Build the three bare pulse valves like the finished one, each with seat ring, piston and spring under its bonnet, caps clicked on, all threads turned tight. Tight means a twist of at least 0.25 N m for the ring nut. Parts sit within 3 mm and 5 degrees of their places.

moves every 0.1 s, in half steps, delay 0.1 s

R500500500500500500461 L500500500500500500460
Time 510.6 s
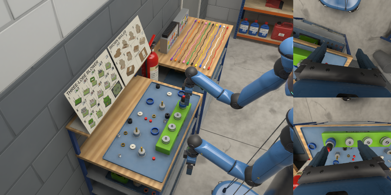C545 R564834574500600500474500403094e630798535 L556852460500600500474500403094e623807419

R498498501503490501500 L498500501503490501460
R497496502507474503500 L492502503507474503460
R495494503511454505500 L489504505512456504500
R493492505516438506500 L486504507515442504500
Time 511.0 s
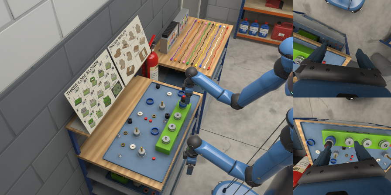C545 R563833574498600504494504400060e630799534 L555853461498600505494505400079e624807418

R492492506521424505500 L482504510519426504465
R490490507523412501500 L481504511524414500500
R488490508527406496500 L482506510527410496500
R488490508530404494500 L482506510528408491500
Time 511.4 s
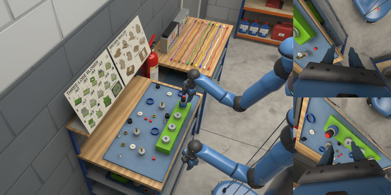C545 R560831576488597519563523425055e633801531 L550854463490597520560522424044e627808416

R490492507529404489500 L480504509528408488500
R490492507530406487500 L481504508529410485500
R490490507532406483500 L482506510528410481500
R491490504531406478500 L482506510528410478500
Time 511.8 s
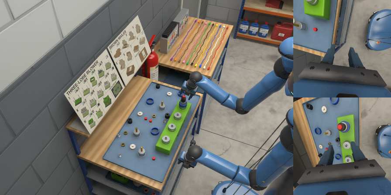C545 R558829577481593530597523493055e637802528 L546855465484593532597522487044e628808414

R491490504528414478500 L481504508526418477500
R491492504525426480500 L485504506521430478500
R495494503519442482500 L486504505516444481500
R497494502514458485500 L491504504511458485500
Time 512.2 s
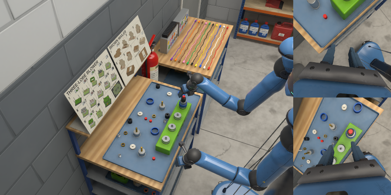C545 R557827578477591535591507542055e638803527 L543856466481591537594506534044e628808414

R497496502508472490500 L492502503506472491500
R498498501504484495500 L496500501504484495500
R500498500502492496500
L500500500500498500500
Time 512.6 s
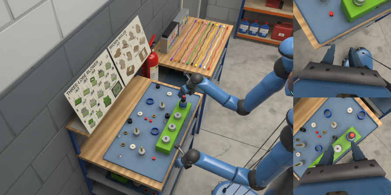C545 R556827578477591535583500555055e637803527 L542857467480591537588500547044e627808414

hold
hold
R500500500
B501499499
B505496498
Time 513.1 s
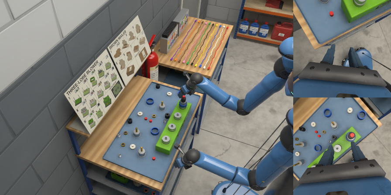C545 R556827579477591535583500555055e637803527 L541857467480591537588500547044e627808414

B510491496
B514487494
B518483492
B523479491
